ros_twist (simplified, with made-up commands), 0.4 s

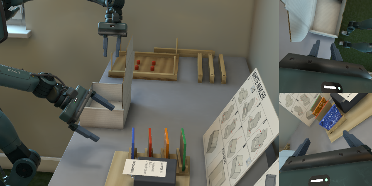R 570 -320 930, 83 6 -55, -24 -85 -47, 110. L 517 167 982, 0 -41 -91, -100 0 1, 36. Base. Camera 801 -1561 1575, -9 91 -40, 99 11 2

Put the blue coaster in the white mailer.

right_twist: {linear: {x: 0.032, y: -0.044, z: -0.014}, angular: {x: -0.60, y: -0.17, z: 0.38}}
right_gripper: {position: 0.110}
left_twist: {linear: {x: 0.000, y: 0.000, z: 0.000}, angular: {x: 0.00, y: 0.00, z: 0.00}}
left_gripper: {position: 0.036}
cmd_vel: {linear: {x: 0.000, y: 0.000}, angular: {z: 0.000}}
